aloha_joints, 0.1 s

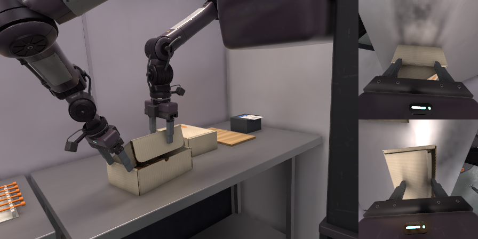R joints 90 4 -121 84 -58 -2 77, 463 10 135, 9 1 -100, -99 -6 -9, 67. L joints 54 49 -81 85 -55 1 30, 475 172 89, 3 -44 -90, 100 5 0, 88. Torso joints 929. Base. Camera -213 564 367, 71 -67 -20, -70 -71 -7
[0.951, 0.860, -1.412, 1.481, -0.959, 0.024, 0.529, 0.80, 1.578, 0.077, -2.109, 1.472, -1.015, -0.035, 1.350, 0.61, 0.929, 0.000, 0.000, 0.000]

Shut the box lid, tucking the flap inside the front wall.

[0.947, 0.845, -1.422, 1.464, -0.957, 0.018, 0.520, 0.80, 1.551, 0.084, -2.149, 1.562, -0.954, -0.244, 1.415, 0.60, 0.928, 0.000, 0.000, 0.000]
